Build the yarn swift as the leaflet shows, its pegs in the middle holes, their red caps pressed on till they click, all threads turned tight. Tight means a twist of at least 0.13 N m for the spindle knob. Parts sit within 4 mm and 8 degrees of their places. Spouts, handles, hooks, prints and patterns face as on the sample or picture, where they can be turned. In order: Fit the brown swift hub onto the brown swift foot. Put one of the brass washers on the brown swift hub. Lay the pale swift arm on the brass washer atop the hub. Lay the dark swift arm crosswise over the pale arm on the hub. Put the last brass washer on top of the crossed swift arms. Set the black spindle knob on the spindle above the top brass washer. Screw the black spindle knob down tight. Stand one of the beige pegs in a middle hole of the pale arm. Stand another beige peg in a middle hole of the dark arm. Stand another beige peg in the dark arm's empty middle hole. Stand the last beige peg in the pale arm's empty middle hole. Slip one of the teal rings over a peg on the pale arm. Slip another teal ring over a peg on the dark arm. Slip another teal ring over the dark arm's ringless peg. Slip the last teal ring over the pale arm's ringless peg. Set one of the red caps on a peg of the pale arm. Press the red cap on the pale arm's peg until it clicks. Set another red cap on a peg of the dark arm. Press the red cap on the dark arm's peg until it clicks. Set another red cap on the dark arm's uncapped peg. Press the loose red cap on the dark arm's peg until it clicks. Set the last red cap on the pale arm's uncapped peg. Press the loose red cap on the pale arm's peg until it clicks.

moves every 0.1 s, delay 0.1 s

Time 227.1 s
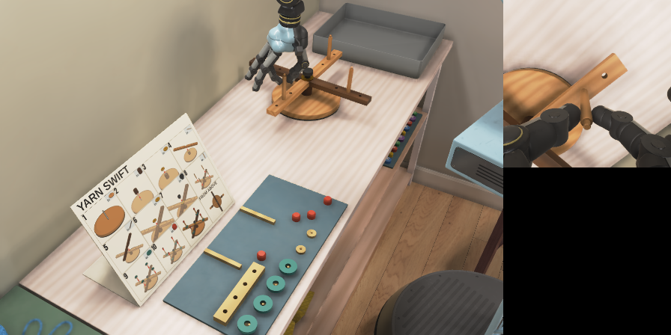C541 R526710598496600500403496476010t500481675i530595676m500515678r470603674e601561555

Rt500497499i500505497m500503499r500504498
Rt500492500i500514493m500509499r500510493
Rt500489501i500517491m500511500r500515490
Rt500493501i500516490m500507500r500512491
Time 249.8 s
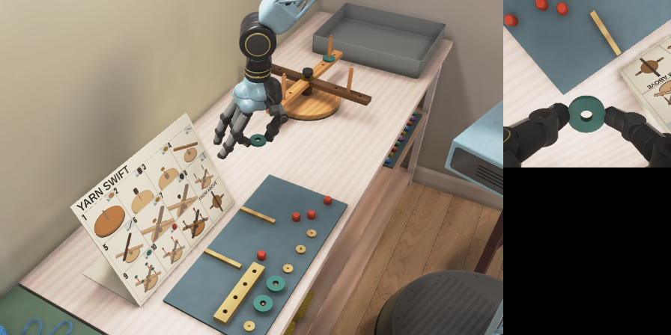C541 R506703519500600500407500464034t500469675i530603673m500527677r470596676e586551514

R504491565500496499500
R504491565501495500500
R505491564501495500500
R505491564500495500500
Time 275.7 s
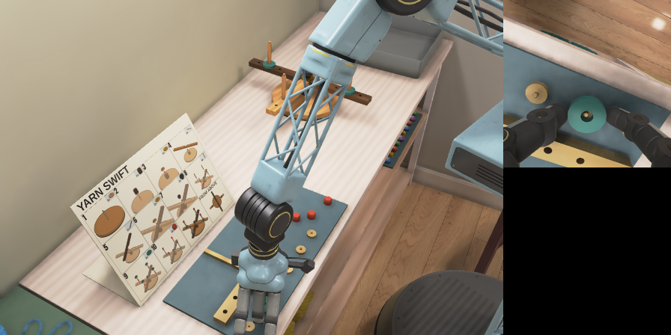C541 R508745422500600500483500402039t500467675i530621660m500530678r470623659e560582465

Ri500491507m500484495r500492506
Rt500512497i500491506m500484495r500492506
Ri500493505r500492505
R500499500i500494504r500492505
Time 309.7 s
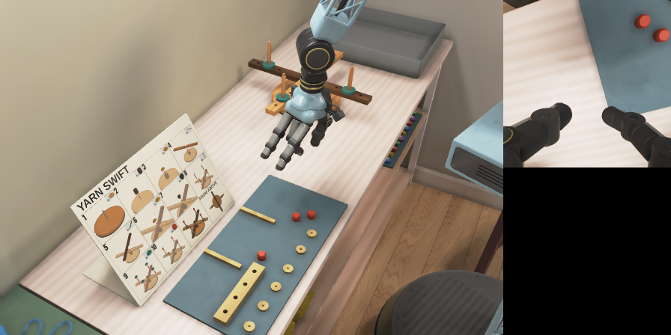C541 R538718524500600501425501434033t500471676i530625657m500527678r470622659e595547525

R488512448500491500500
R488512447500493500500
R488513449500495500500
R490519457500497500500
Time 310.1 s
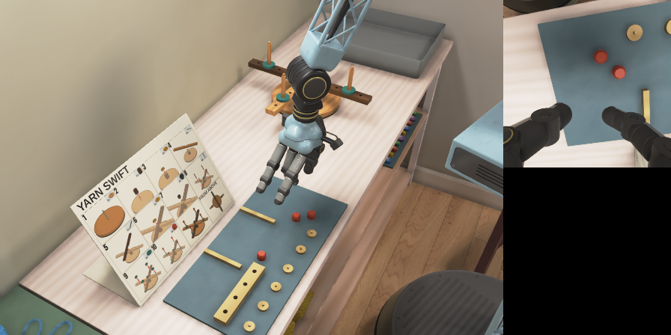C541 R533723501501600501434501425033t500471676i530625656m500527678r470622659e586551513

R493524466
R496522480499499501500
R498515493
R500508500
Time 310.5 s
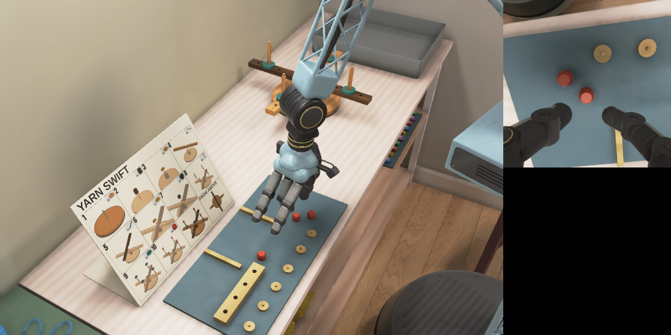C541 R530732489500600500436501423033t500471676i530625656m500527678r470622659e577557502

R500503501500500500500
R501500500
hold
hold
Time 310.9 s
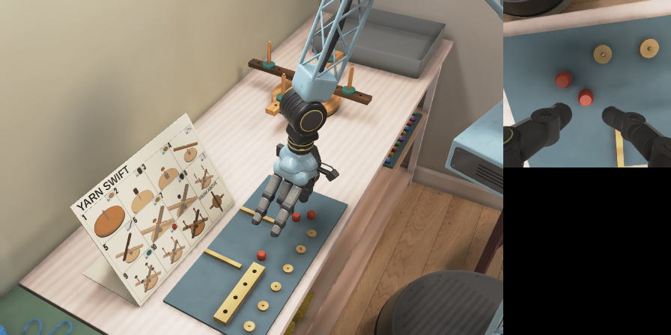C541 R530734489500600500436501423033t500471676i530625656m500527678r470622659e575559502

hold
R500505500
R500512501
R500519501
R500521500t500502500m500498500r500503498
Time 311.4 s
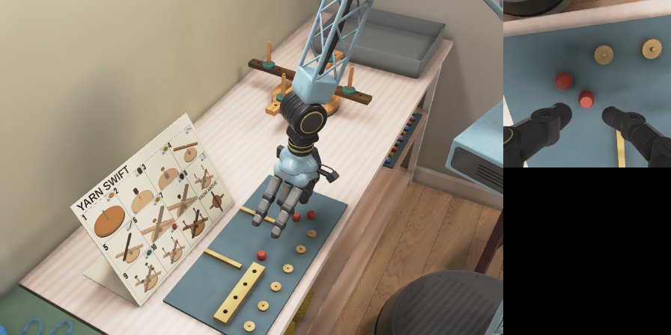C541 R530736489500600500436501423033t500471676i530625656m500527678r470622659e574561502

R501518500t500505500m500495500
R501514500m500492500
R500507500t500505500m500495500
R500502500t500505500m500495500
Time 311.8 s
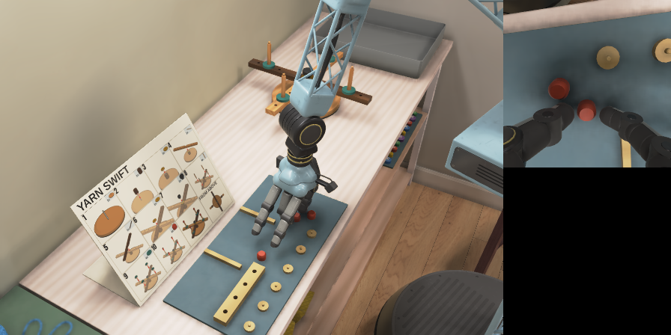C541 R530744489501600500436501423025t500474676i530625656m500523678r470624657e569566500

Rt500505500m500496500
Rt500505500
Rt500503499i500498502m500495498r500499501
Rt500505498i500494506m500490496r500494505
Rt500508496i500493506m500486494r500493506
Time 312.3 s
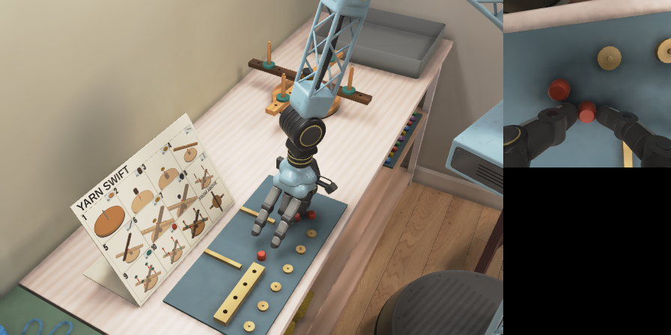C541 R530744489500600501436501423019t500478676i530625657m500520679r470624657e569566500

Rt500508497i500493506m500488495r500492506
R500500500t500509497i500492506m500487496r500492506
R500495500i500492506m500488496r500492506
R500487500i500492506r500492505
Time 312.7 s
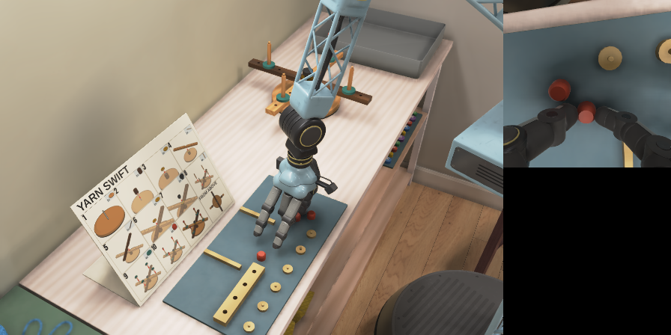C541 R530744489500600501436501423017t500478675i530617664m500518677r470616664e569567500

R500473502i500492505r500492505
R500462507i500492505r500492505
R499459519r500492505
R498462531i500494503r500492505
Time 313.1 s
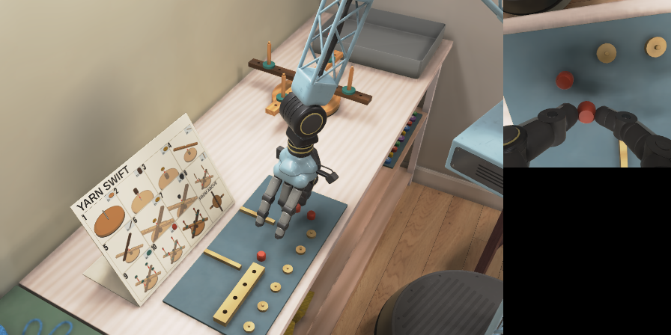C541 R530734490500600501436500423017t500478675i530606671m500518678r470606670e575559503

R496470542r500492504
R495479549i500496502
R496485552i500495502
R496486553500501500500r500497501
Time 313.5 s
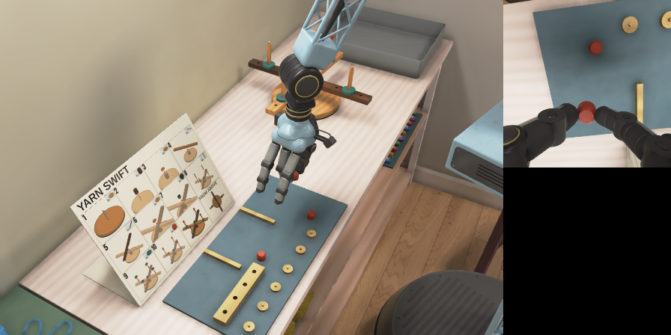C541 R528721507500600500436500423017t500478675i530601674m500518678r470597675e586552516

R496486552
R496487552i500497501
R495487552
R496486552
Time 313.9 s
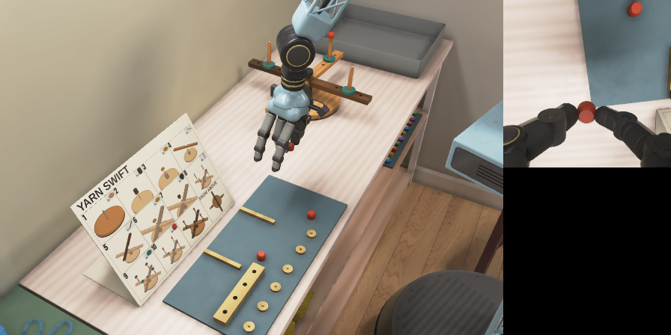C541 R527715529500600500435500424017t500478675i530596676m500518678r470594676e593551529

R496486552
R496486552500501500500
R496487552
R496487553
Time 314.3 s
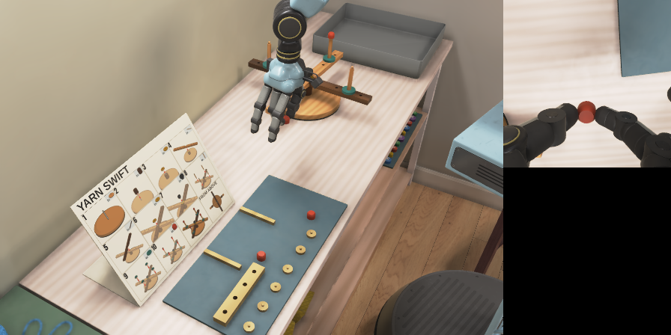C541 R525709551500600500435500424017t500478675i530594676m500518678r470594676e599552541

R495486552
R495486552
R496487552501501500500
R496487552
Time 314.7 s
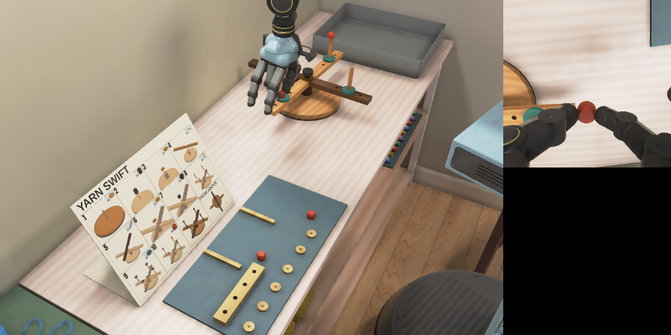C541 R522703574500600500435500424017t500478675i530594676m500518678r470594676e604555551

R496486551
R496486552
R496486552
R496487552500501500500
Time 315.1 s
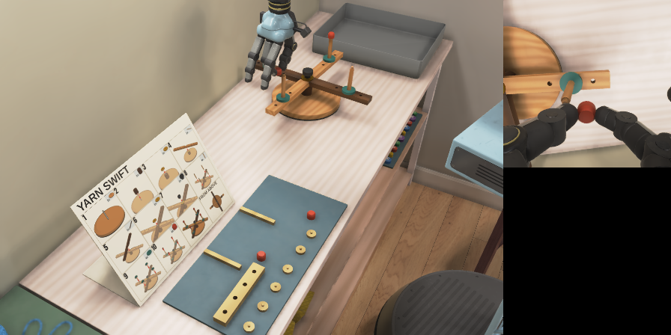C541 R520697596501600500434500425017t500478675i530594676m500518678r470594676e606560559

R495487552
R496487552
R496486552
R496486552
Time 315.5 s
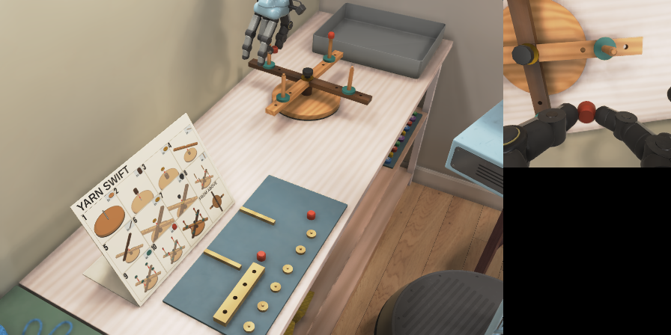C541 R518691618501600499434500425017t500478675i530594676m500518678r470594676e606568567

R496487552
R496489550
R497498542
R497508532
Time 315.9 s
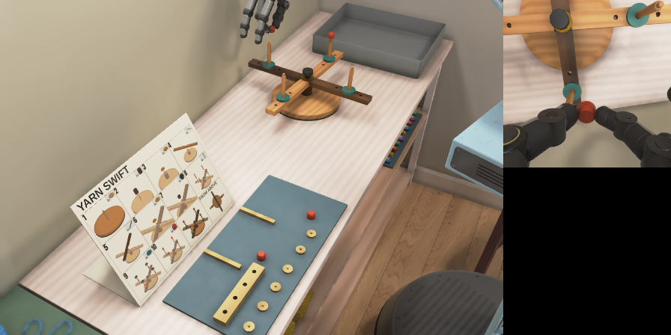C541 R517686640501600499434500425017t500478675i530594676m500518678r470594676e604580575

R498514518
R499513507
R500507501
hold
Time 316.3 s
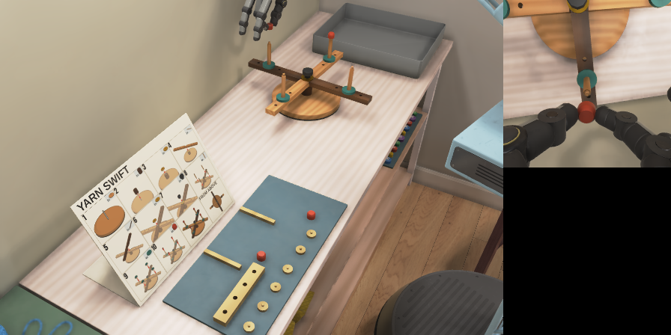C541 R516690649501600499434500425017t500478675i530594676m500518678r470594676e601589579

hold
hold
hold
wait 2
R500506500501501500500
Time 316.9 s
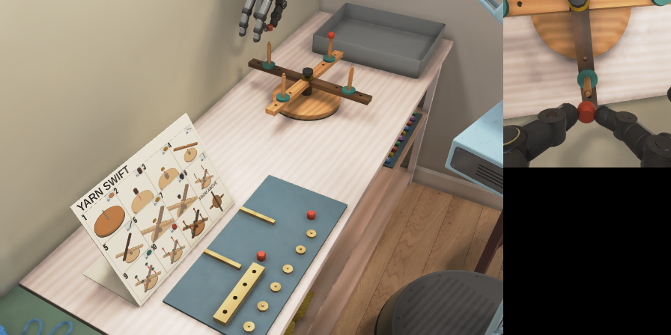C541 R516691650501600500434500425017t500478675i530594676m500518678r470594676e601589579

R500512499
R499519499501500499500
R499521499502499499500
R499518499
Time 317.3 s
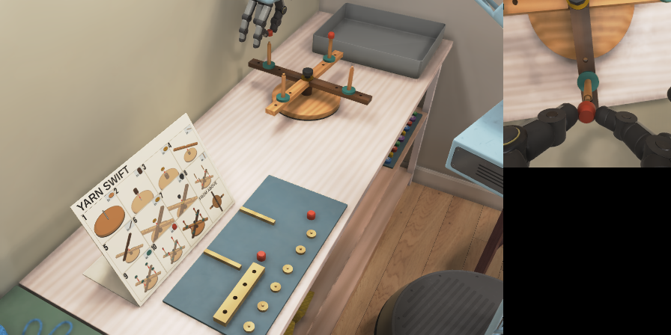C541 R515697649502600501433502426017t500478675i530594676m500518678r470594676e600590579

R500512499
R500509500
R500508500
R501505499
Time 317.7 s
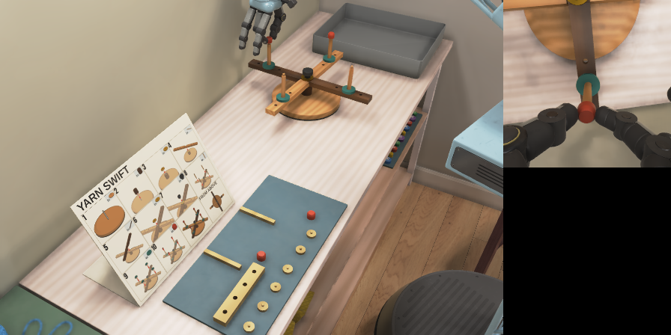C541 R515702649502600503433503425017t500478675i530594676m500518678r470594676e599592580

hold
hold
R501500500
hold
hold
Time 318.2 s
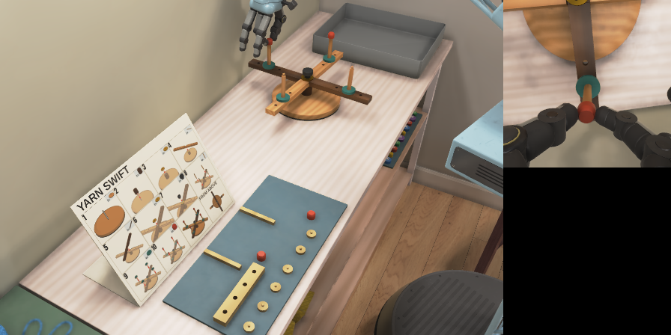C541 R516703649502600503433503425017t500478675i530594676m500518678r470594676e599593580

hold
R500499500t500508497m500489496
Rt500503499m500495498
R500499500t500499500m500500501
Rm500501500
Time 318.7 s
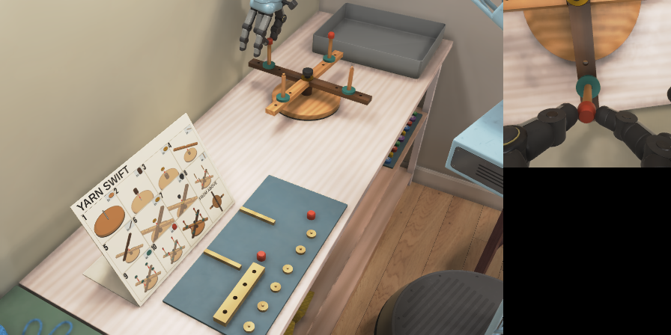C541 R516702649502600503433503425018t500478676i530594676m500519678r470594676e599592580

Rt500499500
R500499500t500499500m500501499
R500494500t500498500m500502500
R501488501499500500500t500497500m500503500
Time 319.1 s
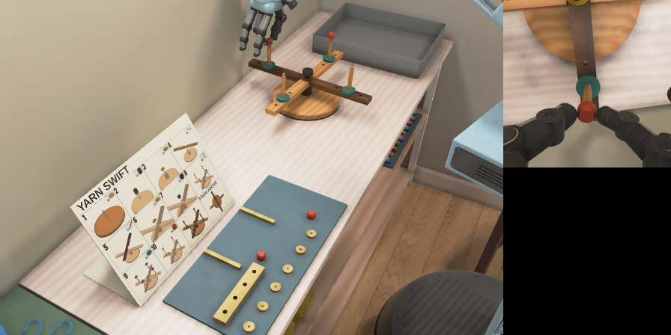C541 R516702649502600503433503425021t500476676i530594676m500521678r470594676e599592580

R504486504i500504498r500504498
R507489508499500501500t500499500i500515492m500502500r500515492
R509495510499500501500i500517491r500517491
R509501510499500500500i500521487m500501500r500516490
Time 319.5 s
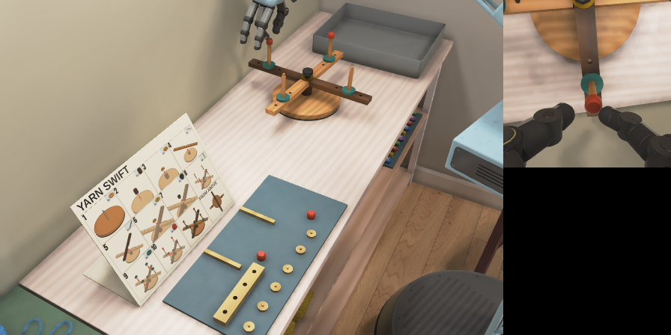C541 R518697651501600501434501425026t500474676i530603672m500523678r470603672e601591580

R503507508498500498500i500517488r500515490
R497510504497500497500i500512491r500512491
R495512501498500497500i500507494r500510493
R496510500499500497500
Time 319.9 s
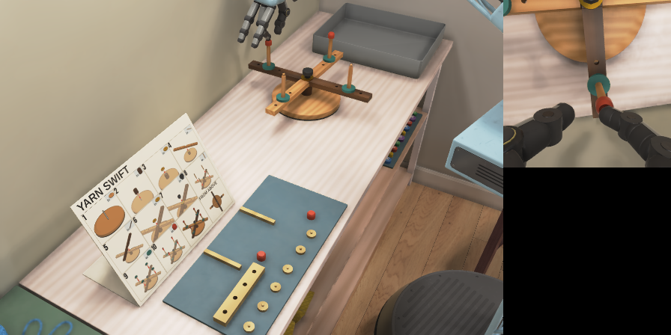C541 R518700654503600498434501425026t500474676i530622659m500523678r470620661e600596582

R496510499499500498500i500501499m500502501
R496513499499500498500
R498511499m500506503
Rm500508504
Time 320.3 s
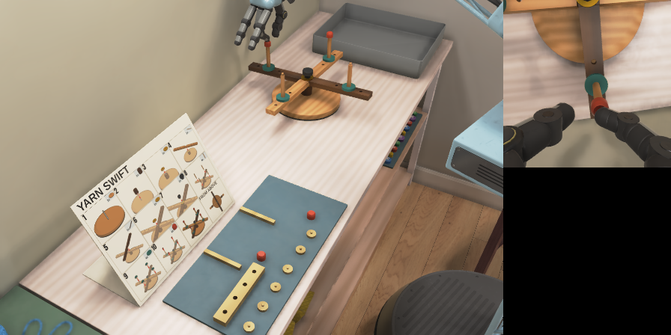C541 R516702654506600496434501425021t500474676i530624657m500518674r470624658e597603583

Rm500510505
Rm500511506
Rm500513506
Rm500514506
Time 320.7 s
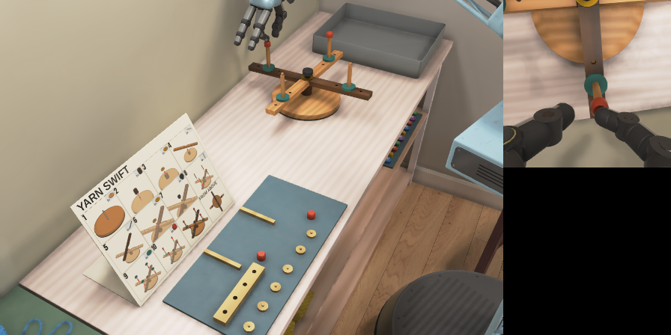C541 R516702654506600496434501425022t500474676i530624657m500519675r470624658e596603583

Rm500514506
Rm500514506
Rm500514506
Rm500514505
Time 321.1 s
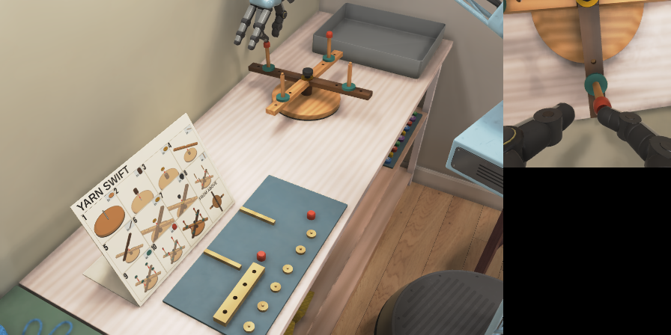C541 R516702654506600496434501425025t500474676i530624657m500522677r470624658e596603583

Rm500514505
R503507501
R505504502501500500500
R507500502502500501500
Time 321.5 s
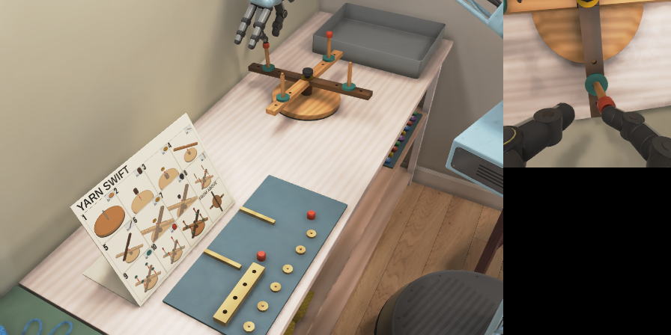C541 R517701654505600496434500425031t500474676i530624657m500528679r470624658e597603583

R507497502503500501500m500507502
R507496501503500502500m500503501
R507495499503500503500m500499500
R506489499m500497499
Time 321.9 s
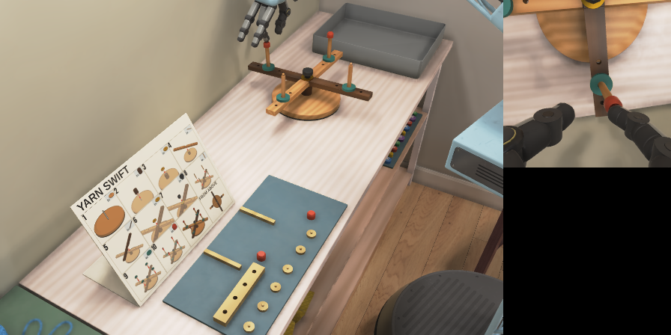C541 R520699655502600499433500425037t500474676i530624657m500534682r470624658e601597583

R502485499501500501500m500494498
R499486500m500492497
R500489500r500501499
R501492500
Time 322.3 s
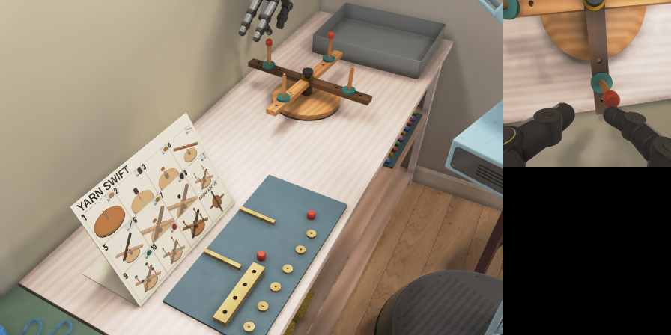C541 R520694654500600500433500425030t500474676i530624657m500527679r470624658e603591582

Ri500501500m500498499
R500500500
hold
hold
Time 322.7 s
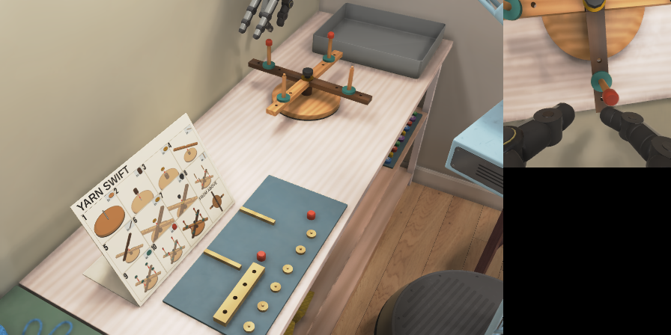C541 R521693655500600500433500425027t500474676i530625657m500525678r470624657e604590581

R498502497501500500500t500498500m500501500
R495505493502500499500t500496500m500503500
R490508487503500499500
R488510485504500499500
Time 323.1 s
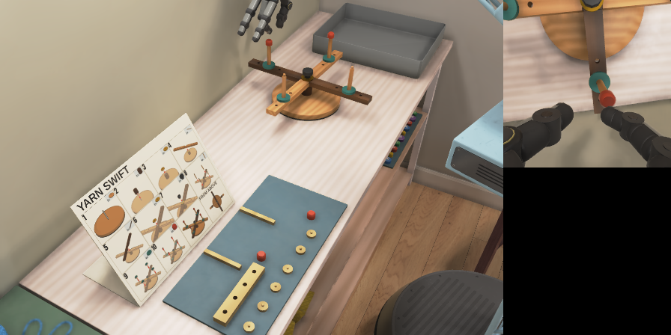C541 R519694653501600502433502425031t500472676i530624658m500526678r470624657e603589581

R491512487503500499500
R493513491
R496515495
R499515499501500500500
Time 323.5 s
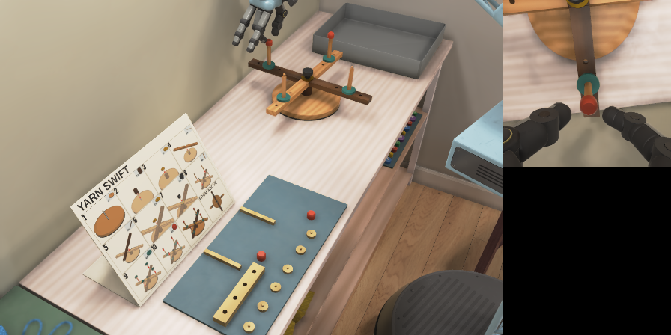C541 R515699648502600505433505426034t500470676i530624658m500527678r470625657e599588578

R501513500
R501510500
R500506500
hold
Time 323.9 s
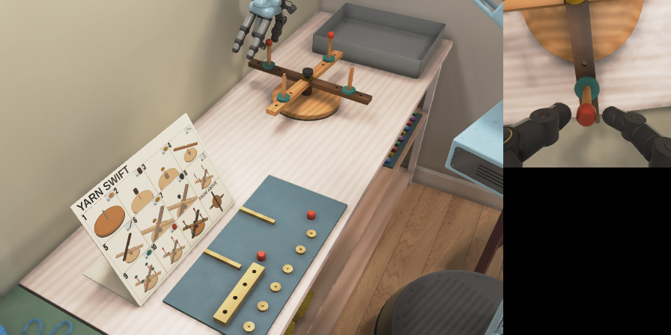C541 R515705648502600506433506426034t500470676i530624658m500527678r470625657e598590578

hold
Rt500502500m500499500
Rt500505500m500495500
Rt500509500m500492500
Rt500504500m500497500
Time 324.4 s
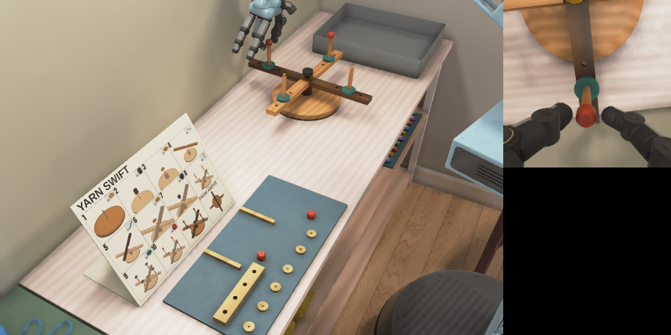C541 R515705648502600506433506426029t500473676i530624658m500525678r470625657e598591578

Rt500504499i500499500m500494498r500498502
Rt500501500i500501499m500499500r500501500
Rt500504500m500496500
Rm500502501
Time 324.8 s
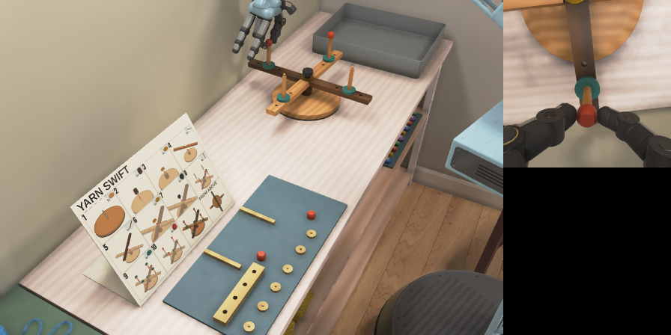C541 R515705648502600506433506426020t500477676i530621660m500520677r470625657e598591578

Rt500501499m500498499r500499500
Rt500506498i500499500m500489496r500497502
Rt500510495i500495504m500480492r500494505
Rt500513495i500492506m500479492r500493505
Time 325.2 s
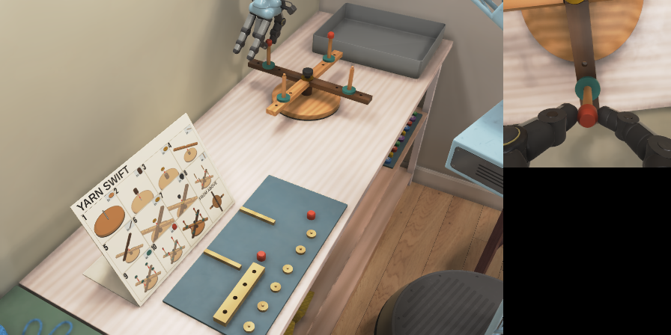C541 R515705648502600506433506426017t500479675i530620661m500519677r470619662e598591578

Rt500513495i500493505r500494505
Ri500496503r500496503
Ri500499501r500498501
R501499502499500500500r500498501
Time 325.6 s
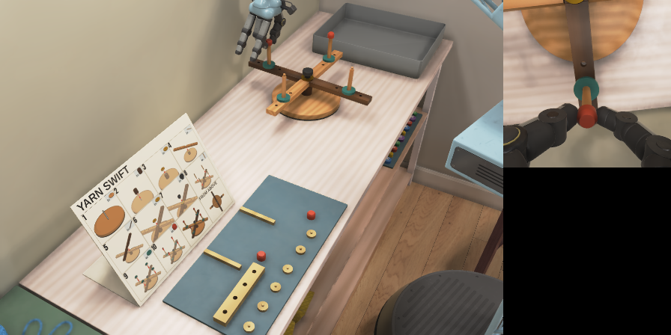C541 R515705648502600506433506426015t500479675i530608671m500518677r470610669e598591578

R502499503i500501499r500497502
R502500505498500500500r500495503
R502500505497500500500
R502501504i500497502
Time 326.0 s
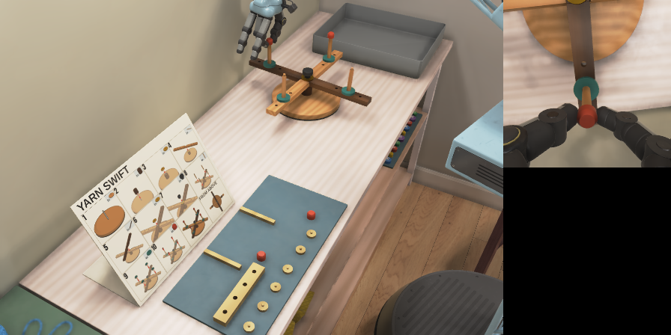C541 R516705649502600504433504426015t500479675i530608670m500518677r470606671e599592579

R501500503498500500500i500495503r500497501
R500499501
Ri500498501r500497502
Ri500498501r500495502
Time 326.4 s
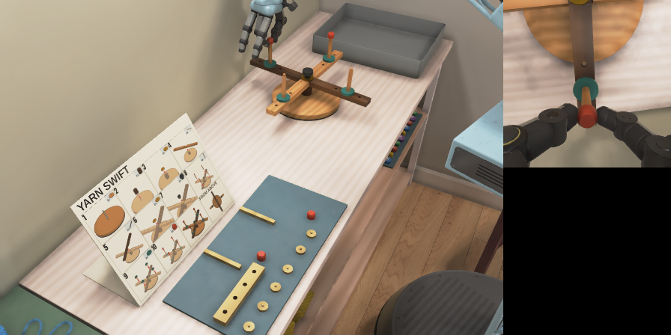C541 R516705650502600501433502425015t500479675i530604673m500518677r470602673e599595581

hold
R500500500i500498501r500498501
Ri500498501r500497501
hold
Ri500498501
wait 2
